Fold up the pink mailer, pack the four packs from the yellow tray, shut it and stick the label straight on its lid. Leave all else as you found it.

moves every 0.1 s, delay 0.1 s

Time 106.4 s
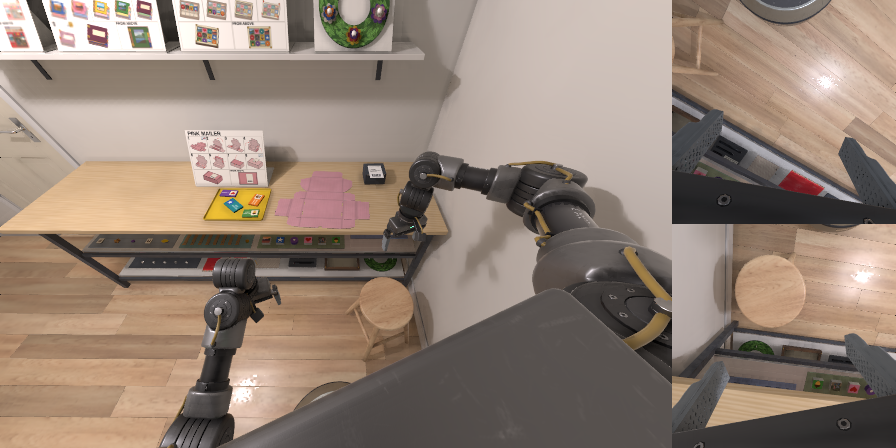C549 R561657366500600500406500465110e611575338 L447671316500600500406500465110e442642243 E479549

hold
L500499502501501500500
L499497508503504502500
L499493520507509505500
L499488534511516508500
L502481547515524511500
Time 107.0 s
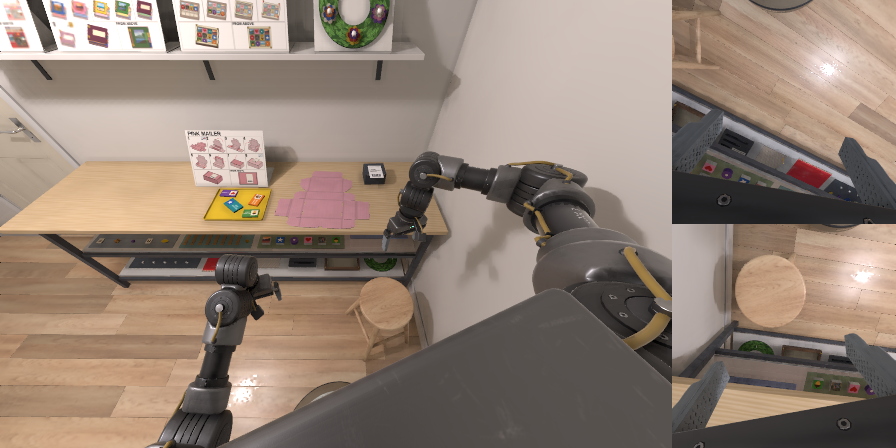C549 R561657367500600500406500465110e611575338 L446668324494599509403497477110e439641247 E479549

L506473558518531515500
L512466566521537518500
L519461570523543520500
L527458568523548523500
L535459562521553526500
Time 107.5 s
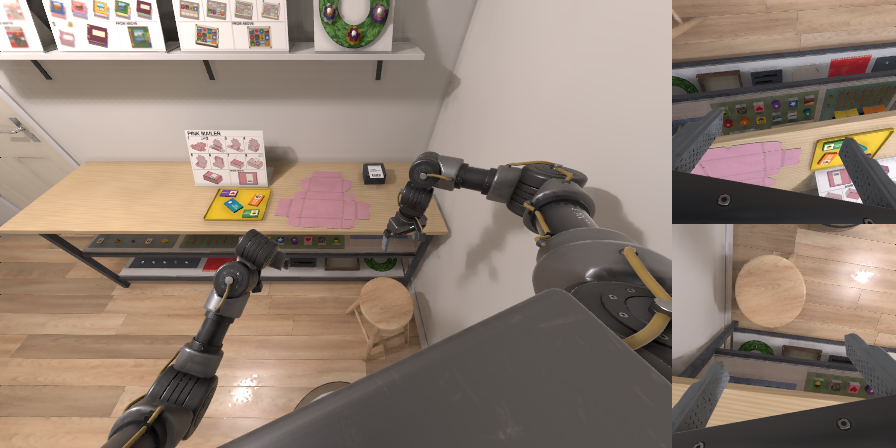C549 R561658367500600500406500465110e611575338 L454651357485584552414463536110e428631264 E479549

L541464551518556529500e469464540
L542473539514558531500e468458539
L535486525509558532500e467453536
L522499511503556533500e468450533
L505510499497553533500e469447530
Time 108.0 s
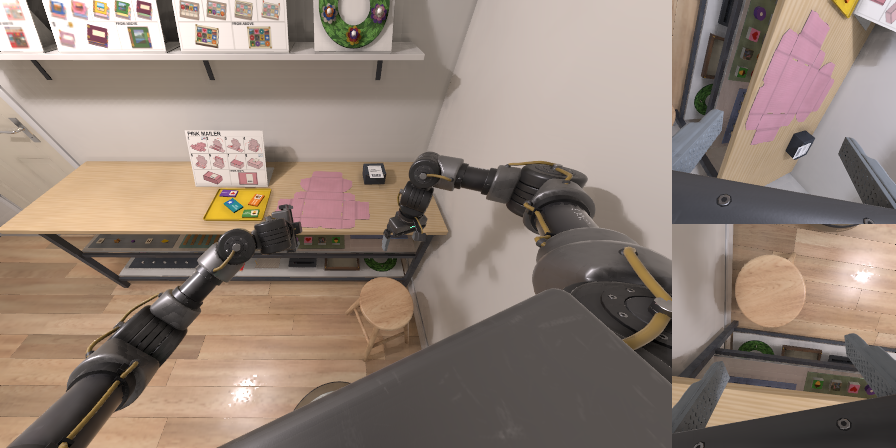C549 R561658366500600500406500465110e611575338 L472641374509568573507427568110e413609284 E479549

L485517490492548532500e471446525
L466519483487542530500e473445520
L450517478484536528500e477445517
L439511475481529525500e479446513
L433503474480523522500e482450509
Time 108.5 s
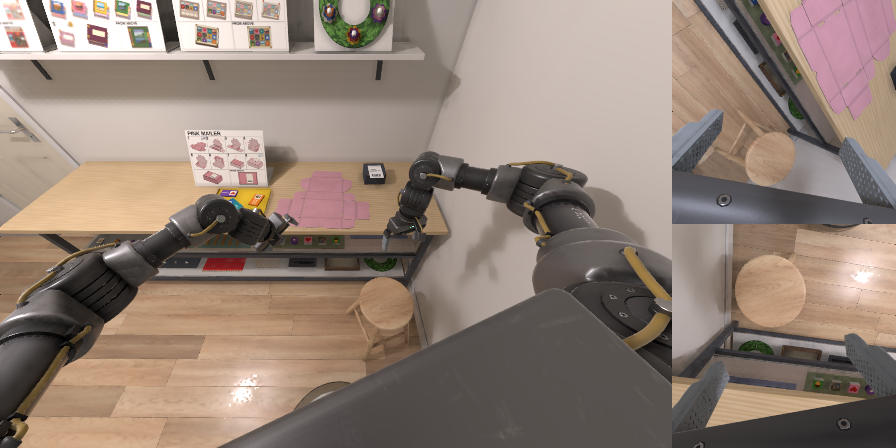C549 R561657367500600500406500465110e611575338 L454648366512588546580464548110e400582293 E479549

L434496474481517518500e486455506
L439492475483512515500e488461503
L450489478485507512500e493470502
L461489482488504509500e496476502
L475492488492503505500e497483501
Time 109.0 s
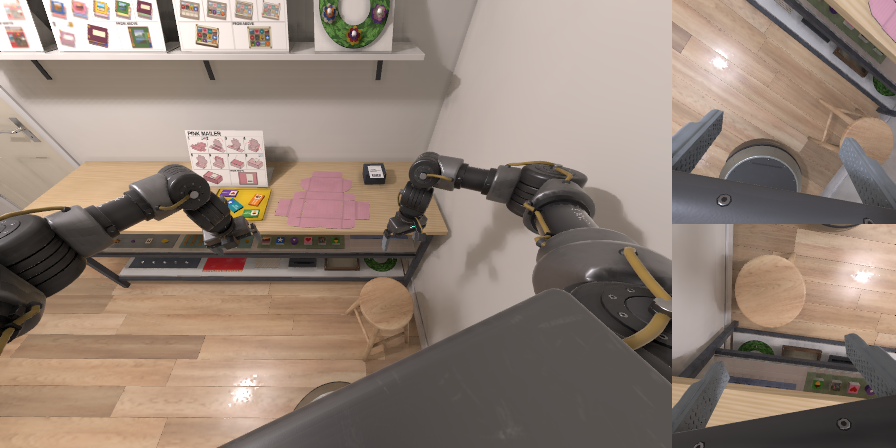C549 R561657367500600500406500465110e611575338 L426645355496598520593497535110e394564295 E479549

L487496494
L495498497498500501500
L499499499
hold
hold
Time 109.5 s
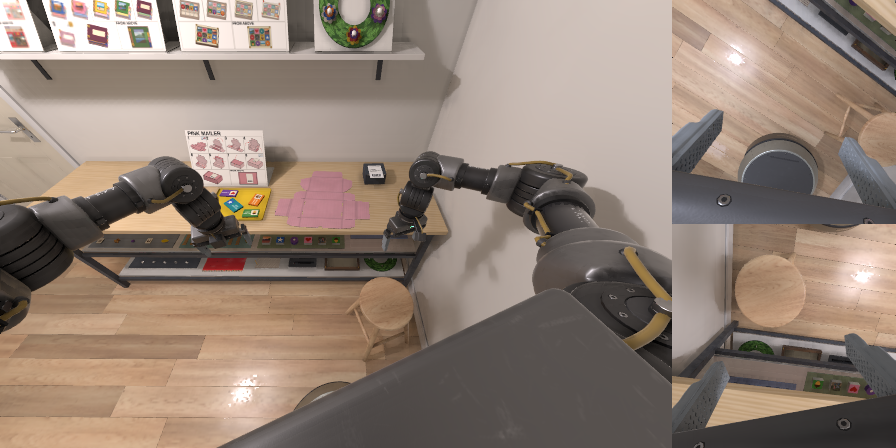C549 R561657367500600500406500465110e611575338 L423643354494599516594500535110e393562295 E479549

R500501500 L500501500
R500505499e500506500 L500506500e500506500
R500512499e500513500 L500513500e500513500
R500519500e500519500 L500520500e500520500
R500525501e499523500 L500525500e500524500
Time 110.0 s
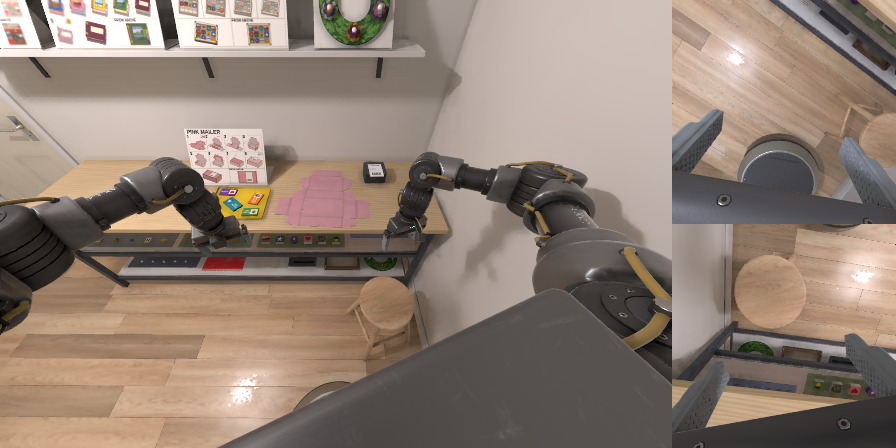C549 R561658367500600500406500465110e611575338 L423644354494599516594500535110e393562295 E479549

R500529500e499526500 L500528500e500526500
R500526500e500524500 L500525500e500524500
R500523500e500524500 L500524500e500524500
R500523500e500524500 L500524499e500525500
R500523499e500524500 L500523499e500524500
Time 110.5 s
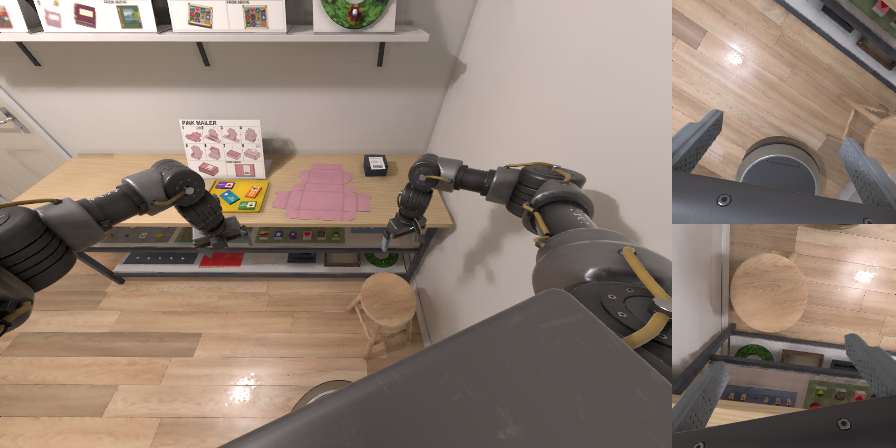C549 R561659367500600500406500465110e611576338 L423645354494599516594500535110e394563295 E479549

R500523500e500523500 L500522500e500523500
R500522500e500523500 L500522500e500523500
R500523500e500523500 L500523500e500523500
R499522500e500523500 L500523500e500522500
R500521500e500522500 L500521500e499522500
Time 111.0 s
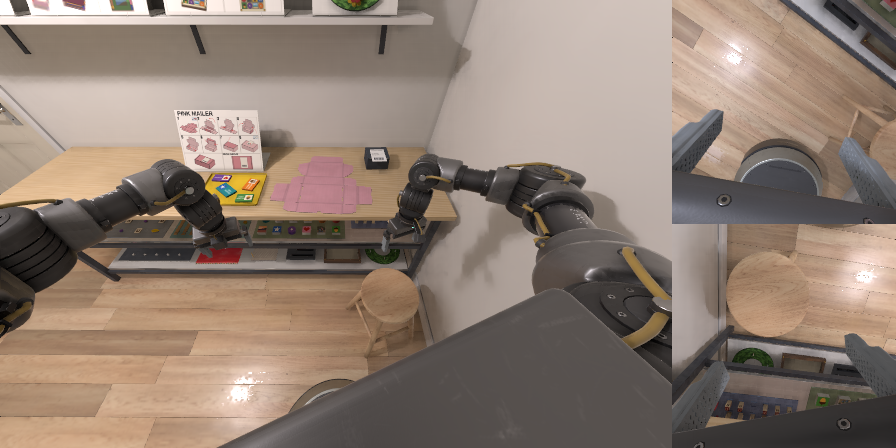C549 R561659367500600500406500465110e611576338 L423645354494599516594500535110e394563295 E479549

R500516499e501519500 L500516500e499519500
R500509499e501512500 L499509500
hold
hold
R500500500
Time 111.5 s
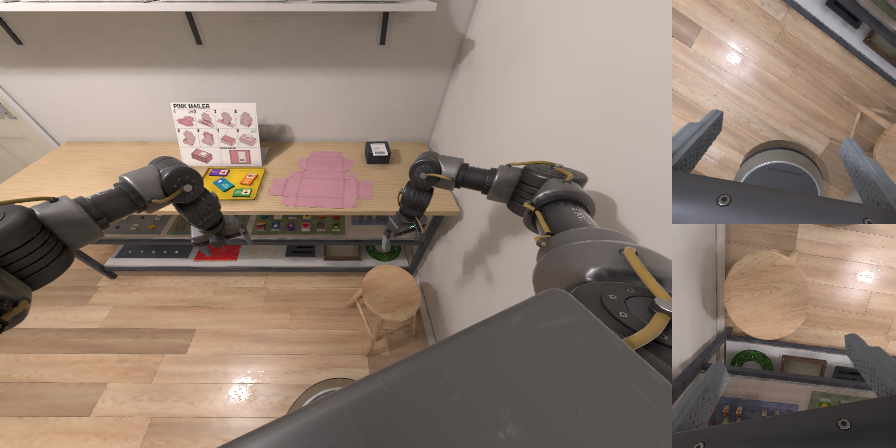C549 R561657366500600500406500465110e611575338 L422643354494599516594500535110e393562295 E479549

hold
hold
B504500503
B514500513
B528501526
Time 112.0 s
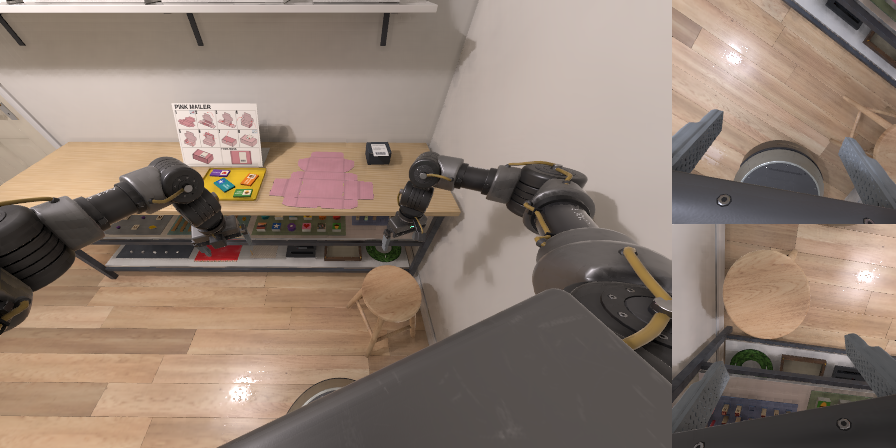C549 R560657367500600500406500465110e610575339 L422643355494598516594500535110e392562296 E479549

R496502503 L497503502 B542501538
B551502545
B556502550
L498501500 B555502549
B549502544
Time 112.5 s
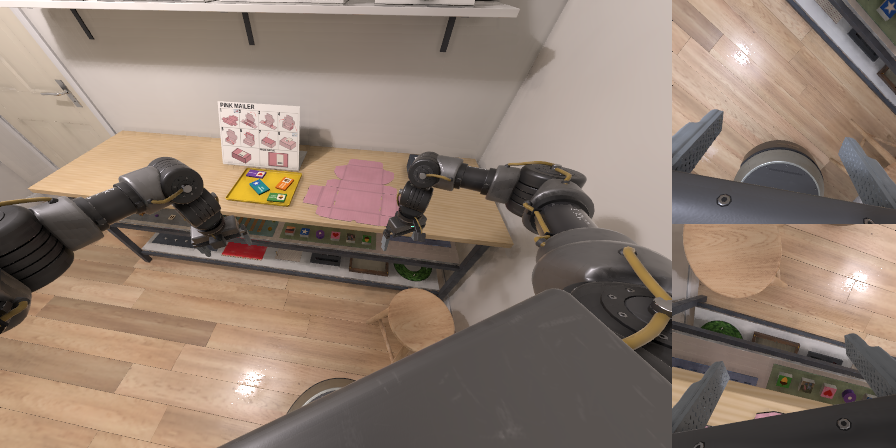C549 R561658366500600499406500465110e611575337 L423644353494599516594500535110e394562294 E479549

L501497497 B541502537
R501498498 B528501524
B513500509
R504499497 L504497498 B507500496
B512500483
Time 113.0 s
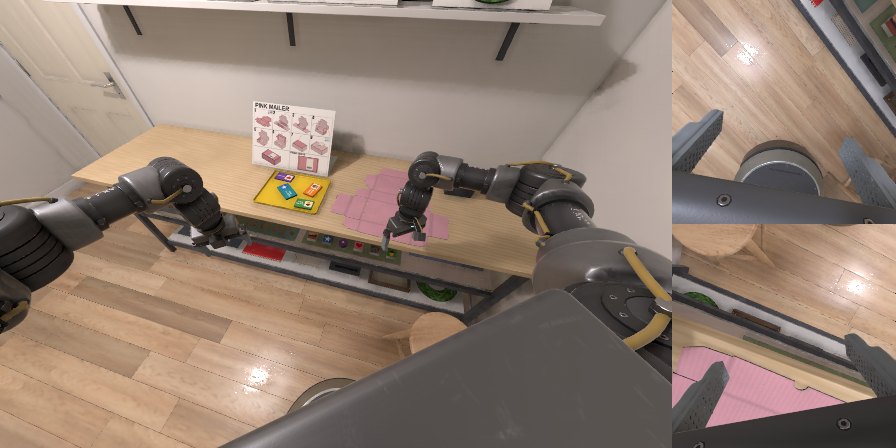C549 R561658366500600500406500465110e611575338 L423644354495599516594500535110e394562294 E479549

B522500471
L500504505 B532499460
R498503505 B542498448
B549498439
R503501500 B554497434
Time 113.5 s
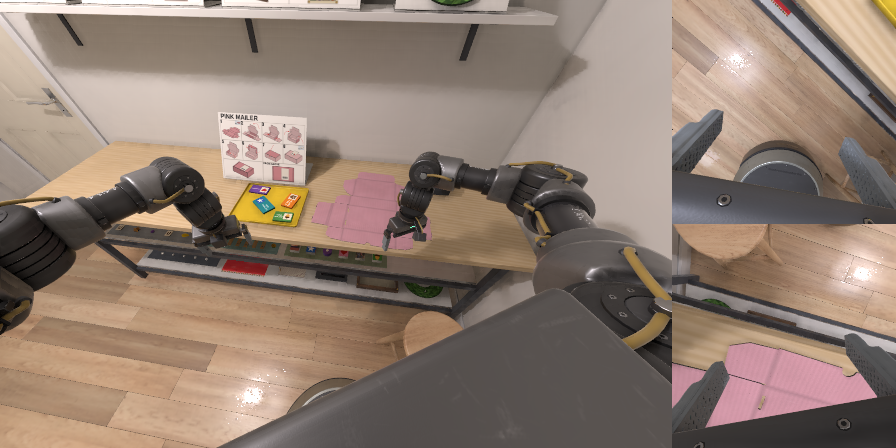C549 R561657366500600500406500465110e612575337 L423644354494599516594500535110e395562295 E479549

L503498499 B558496428
B561496423
B561496426
B561496426
B559496429
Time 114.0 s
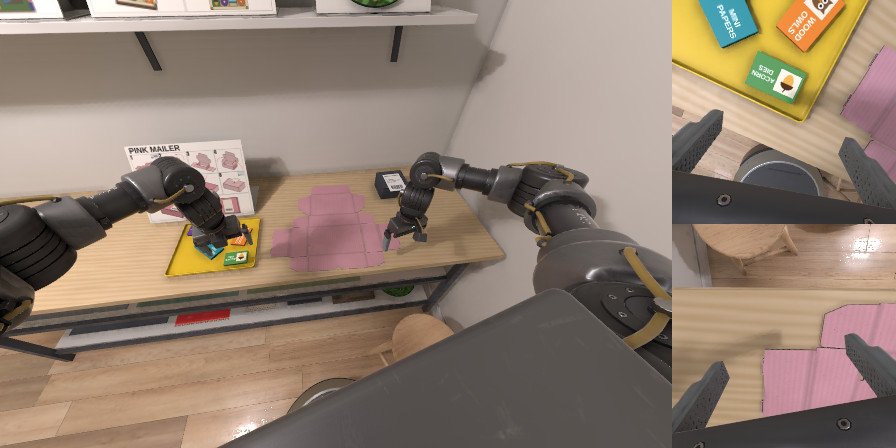C549 R562658366500600500406500465110e612575337 L423644354494599516594500535110e395562295 E479549

B554497435
B547497443
B540498450
L499498498 B531498462
R499498498 B521499475
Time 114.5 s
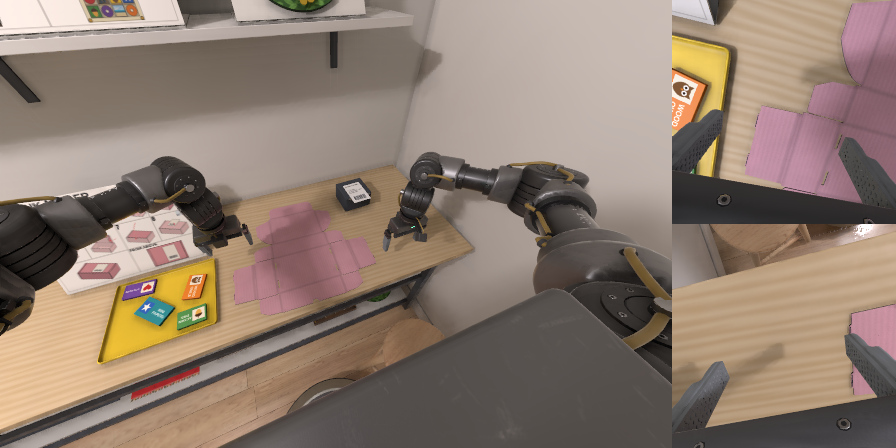C549 R561658366500600500406500465110e611575337 L423644354494599516594500535110e394562294 E479549

R499498498 L499498497 B511499487
R498498498 L498499496
hold
L500499498
hold
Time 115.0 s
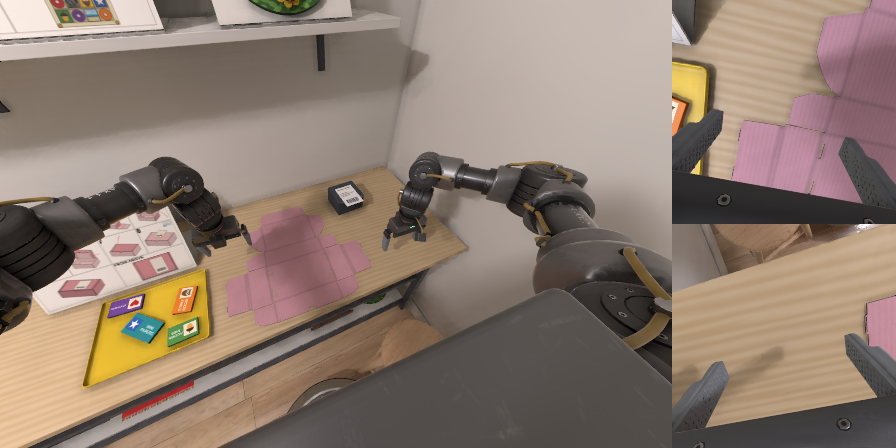C549 R561657367500600500406500465110e611575339 L423644354494599516594500535110e394562296 E479549

hold
hold
hold
hold
B500500500 E508500
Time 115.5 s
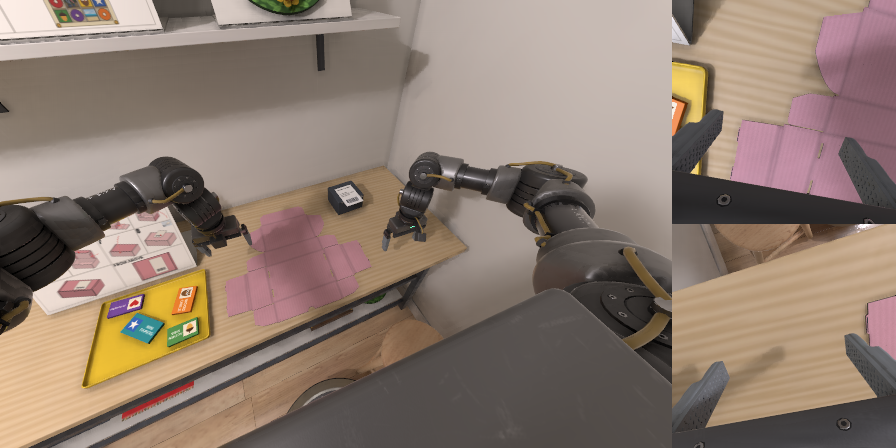C549 R561657366500600500406500465110e611575338 L423644354494599516594500535110e394562295 E479549

E532500
E564500
E592500
E603500
E593500
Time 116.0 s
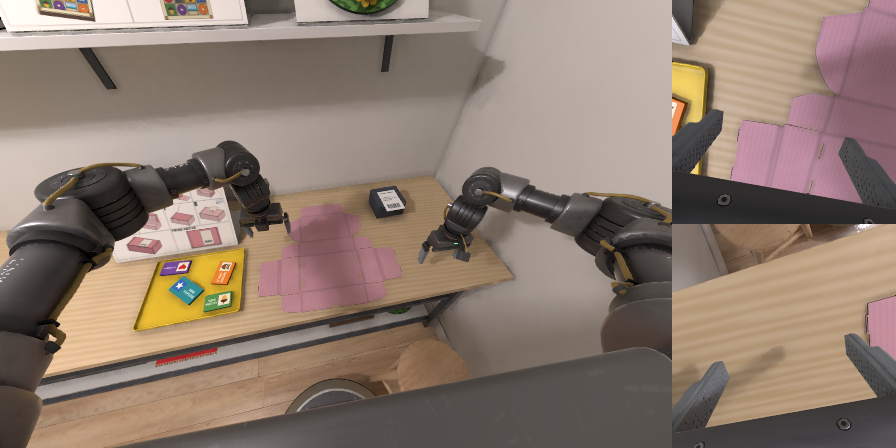C549 R602658340500600500400500498110e640575297 L468644374500599517600500502110e421562328 E498549

E565500
hold
hold
hold
hold
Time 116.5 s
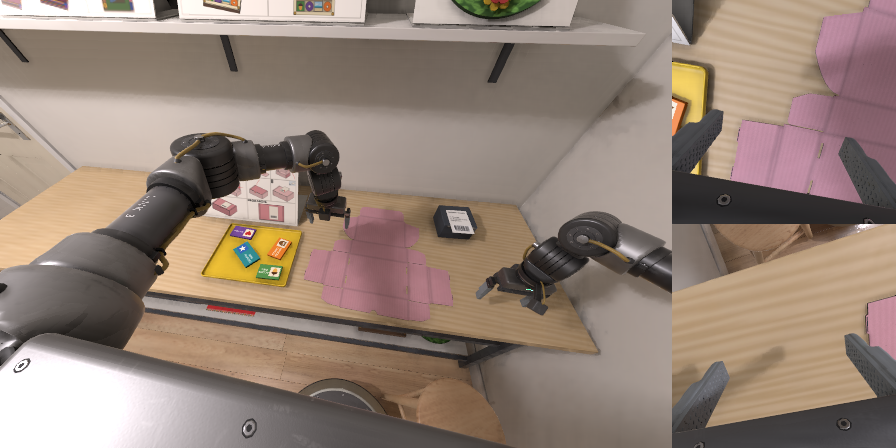C549 R624658315500600500402500521110e651575264 L500644379504599517598500479110e444562344 E511549

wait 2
R500492500500492500460e502489502 L500503500500500500460
R499484501501483500460e504478502 L499507500500500500460e501500501
R497479504502474499460e504471505 L499509500500500500460e501498500
R494480507502469499460e501469509 L498508500500500500460e501498500
R490487514501466499460e495471517 L499508500500500500460
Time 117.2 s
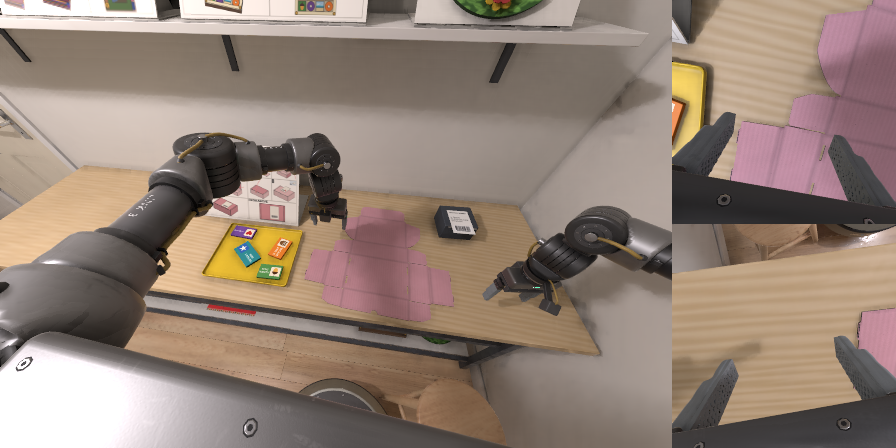C549 R623651316501600502400501494077e652564267 L500646379504599517598500479074e445562344 E511549

R486494520501465499460e489472525 L499509500500500500460
R483499524501466498460e485481527 L499511501500500500460
R482500525502466498460e484489526 L498511501500500500462
R482502525502466498500 L498512500
R482502525502466498500 L498514500
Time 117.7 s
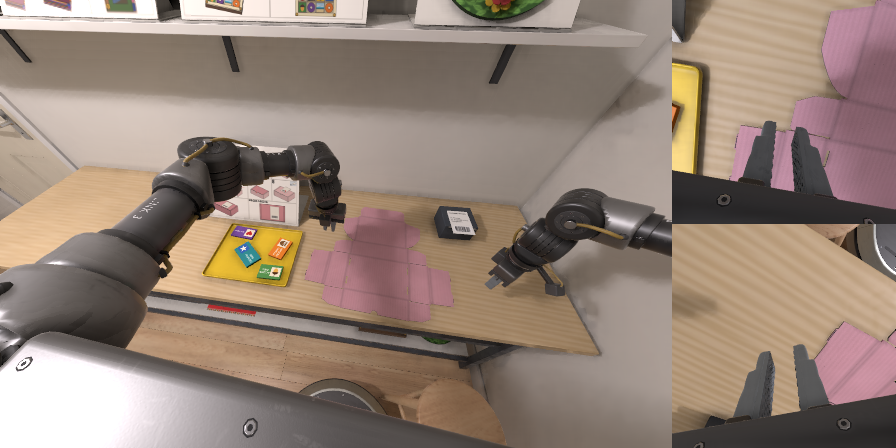C549 R616649327501600505422504437005e645556279 L500651379503599517598500479002e445565344 E511549

R481501526501466498500 L499513501
R481502526501466497500 L499514501
R481502527502465497500 L498515500
R481502526502465497500 L498515500
R481501525502465497500 L498513500
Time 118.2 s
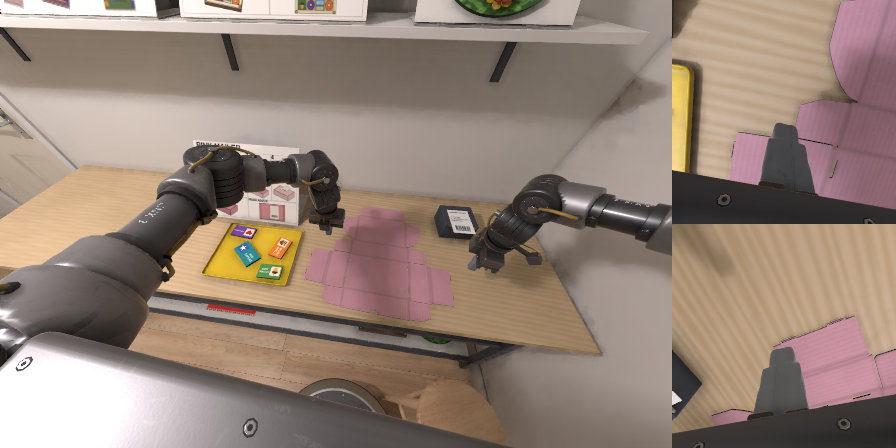C549 R606650341502600508473508404000e635555291 L499658379503599516598500479000e446569343 E511549

R481501526502466496500 L499512500
R482501526501466496500 L499512500
R482502526501466496500 L499511501
R483504524502466496500 L499511501
R485508520502466496500 L500511500
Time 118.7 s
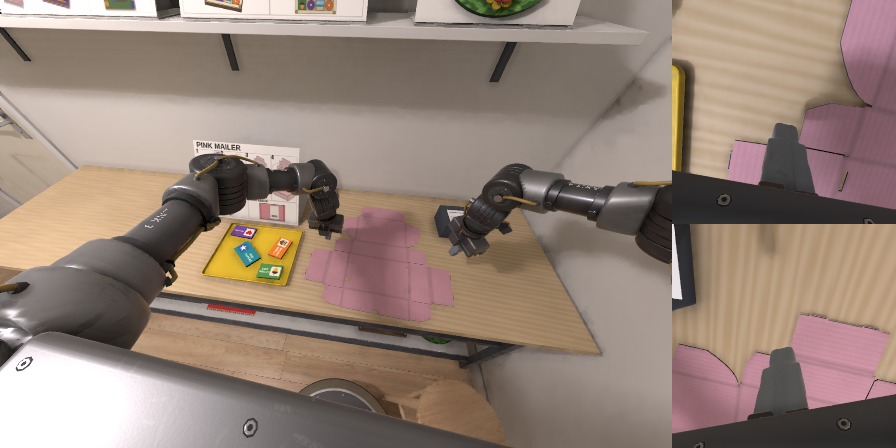C549 R597651354502599511533510406000e623555301 L498665380503599517598500479000e447573342 E511549

R489515514501466495500 L500510499
R493521509501466495500e483505511 L500508500
R497527504501466495500 L500507500
R499529501502466495500 L500506500
R501529499501468495500e496518500 L500505499
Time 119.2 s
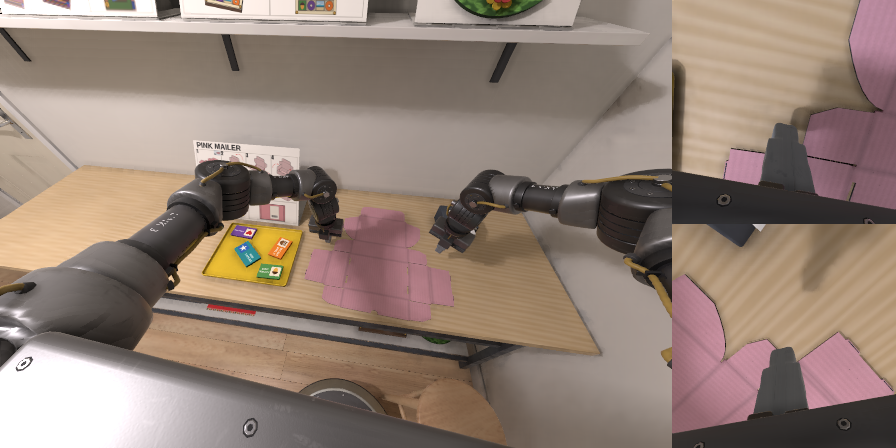C549 R593661360503599514582506442000e616559306 L498670380504599517598500479000e448576342 E511549

R500526499501472495500e496519500 L500504500
R500519500501479496500e497515500 L500505500
R500514500501486498500e499511499 L500506500
R500509500501493499500e501510498 L500506500
R500508500e501509497 L500506500
